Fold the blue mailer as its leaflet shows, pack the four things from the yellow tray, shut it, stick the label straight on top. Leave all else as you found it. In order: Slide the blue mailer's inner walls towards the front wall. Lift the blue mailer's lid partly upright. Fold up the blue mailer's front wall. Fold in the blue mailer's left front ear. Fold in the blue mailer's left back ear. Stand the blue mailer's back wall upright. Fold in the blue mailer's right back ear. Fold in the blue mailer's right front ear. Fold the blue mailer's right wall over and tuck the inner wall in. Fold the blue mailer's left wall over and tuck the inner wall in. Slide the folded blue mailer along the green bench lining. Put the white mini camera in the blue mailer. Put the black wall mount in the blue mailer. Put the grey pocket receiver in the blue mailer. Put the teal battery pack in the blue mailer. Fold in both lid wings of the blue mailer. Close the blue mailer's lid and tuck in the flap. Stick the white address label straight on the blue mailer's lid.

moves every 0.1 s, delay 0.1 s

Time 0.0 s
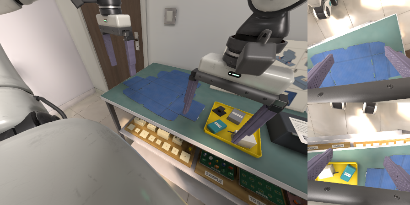C542 R537562292500600500429500571128e583505234 L468547353500600500429500571128e406498315 E544542

hold
R500498500 L500498500
R500492500e500492500 L500492500e500492500
R500485500e500484500 L500485500e500484500
R500479500e500479500 L500479500e500479500
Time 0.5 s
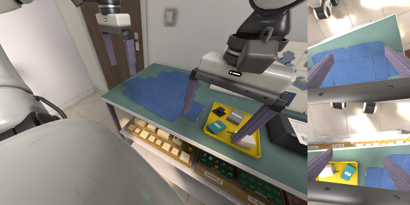C542 R537561292500600500429500571128e583505234 L468546353500600500429500571128e406498315 E544542

R500475500e499478500 L500474500e501477499
R500475500e499478500 L500475500e501477499
R500478500e500479500 L500479500e500479500
R500479500e500479500 L500480500e500479500
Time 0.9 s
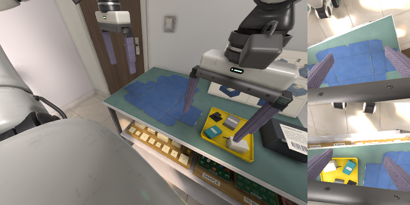C542 R537560292500600500429500571128e582505234 L468545354500600500429500571128e406497315 E544542

R500480500e500480500 L500480500e500480500
R500481500e500480500 L500480500e500481500
R500481500e500480500 L500481500e500481500
R500481500e500481500 L500482500e500481500
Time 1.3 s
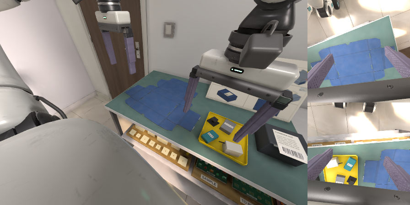C542 R537560292500600500429500571128e582504234 L468545354500600500429500571128e406497315 E544542

R500482500e500482500 L500482500e500482500
R500486500e501484500 L500485500e499484501
R500493500e502489501 L500492500e498489502
Re501496501
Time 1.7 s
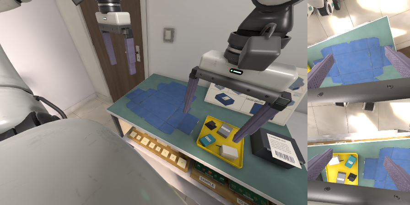C542 R537561292500600500429500571128e583505234 L468547353500600500429500571128e406498315 E544542

hold
L500500500
hold
hold
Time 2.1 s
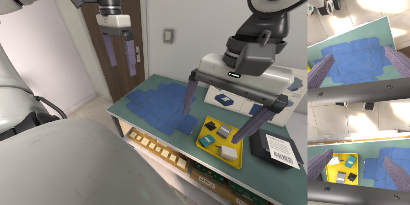C542 R537562292500600500429500571128e583505234 L468547353500600500429500571128e406498315 E544542

B499500497
B497500490
B494500481
B492500471
L501500500 B489500462
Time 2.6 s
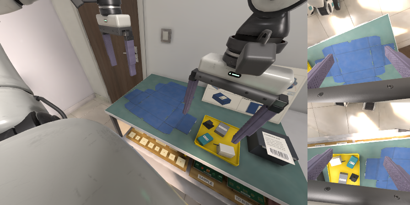C542 R537562292500600500429500571128e583505232 L468547353500600500429500571128e407498316 E544542

R501500500 B487501455
R501500499 B485501448
B483501441
L501499499 B481501434
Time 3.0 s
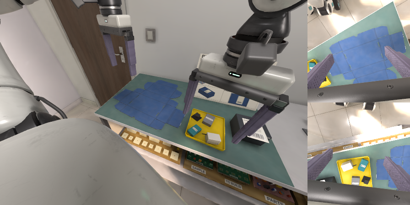C542 R537562292500600500429500571128e583505230 L468547354500600500429500571128e408498316 E544542

L501499499 B480501429
B479501426
B478502423
L500500500 B477502421
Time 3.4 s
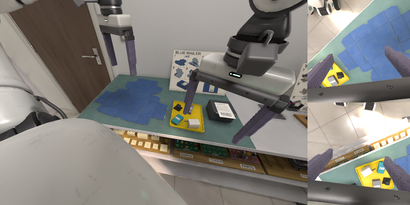C542 R537562292500600500429500571128e583505230 L468547353500600500429500571128e409498317 E544542

B477502421
B477502421
B478502422
B478501424
